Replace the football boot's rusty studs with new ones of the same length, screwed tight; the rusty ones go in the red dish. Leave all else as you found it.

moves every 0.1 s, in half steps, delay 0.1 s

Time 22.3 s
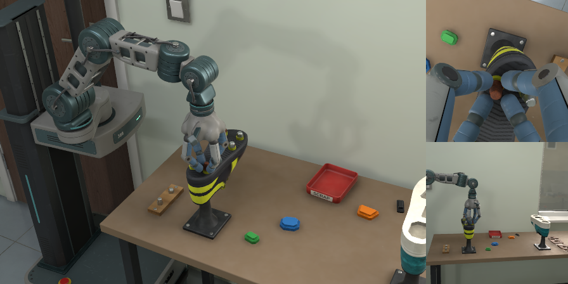C534 R486729574500600500448500585021t500480657i520500657m500520657r480500657e425656610

R500500500500550500500
R500500500500594500500
R500498500500616500500
R500498500500622500500
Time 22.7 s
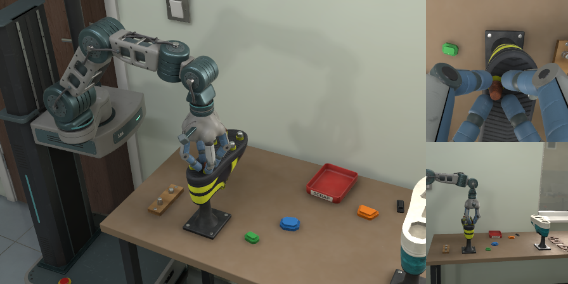C534 R486729574500600500481500598022t500479658i520500658m500521657r480500657e425655610

R500500500500622500500
R500500500500620500500e500498500
R500500500500620500500i501500500
R499500498500622500500
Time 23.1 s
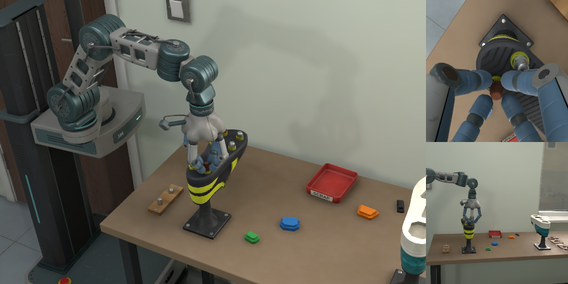C534 R486729574500600500573500569023t500479658i520500657m500521657r480500657e425654611

R501500502500620500500
R501500502500620500500
R500498500500622500500e501498502
R500500500500622500500
